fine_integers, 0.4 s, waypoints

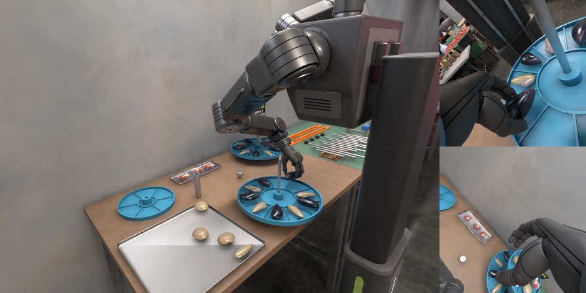R 413 -121 468, 0 0 -100, 98 17 0, 49, tips 13 9 104, 20 70 105, 5 70 105, -8 34 55, -18 33 50. L 242 -106 100, 0 1 -100, 100 1 0, 31, tips 12 -16 104, 19 -58 105, 6 -61 105, -9 -36 47, -18 -35 43. Base. Camera -238 675 566, 71 -61 -35, -66 -75 -5
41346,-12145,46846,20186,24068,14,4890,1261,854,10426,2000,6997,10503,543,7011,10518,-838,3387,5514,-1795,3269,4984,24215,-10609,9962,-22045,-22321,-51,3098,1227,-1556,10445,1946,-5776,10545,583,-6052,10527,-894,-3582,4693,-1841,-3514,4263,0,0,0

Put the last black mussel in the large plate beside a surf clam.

41356,-12082,46868,20185,24074,22,4928,1277,874,10425,1997,7015,10503,540,7029,10521,-840,3385,5519,-1775,3271,4993,22251,-12004,7389,-23031,-21368,46,1632,1305,-2709,10228,1878,-5187,10422,570,-5514,10392,-913,-3602,4666,-1807,-3513,4260,-3,4,-2
